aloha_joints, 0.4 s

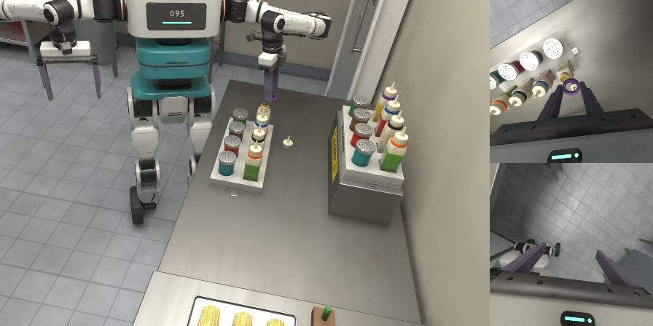R joints 108 76 -89 119 -77 104 -135, 361 -345 1057, 0 0 -100, 0 -100 0, 128. L joints 83 64 -67 125 -90 109 108, 381 298 1030, 9 11 -99, -76 65 0, 44. Torso joints 387. Base. Camera 1521 -191 1780, -71 26 -66, 26 96 11
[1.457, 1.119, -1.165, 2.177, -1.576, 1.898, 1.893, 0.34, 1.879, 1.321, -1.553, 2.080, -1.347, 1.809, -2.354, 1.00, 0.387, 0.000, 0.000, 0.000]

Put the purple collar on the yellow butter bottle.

[1.519, 1.076, -1.282, 2.174, -1.584, 1.843, 1.960, 0.26, 1.877, 1.322, -1.553, 2.079, -1.347, 1.807, -2.357, 1.00, 0.387, 0.000, 0.000, 0.000]
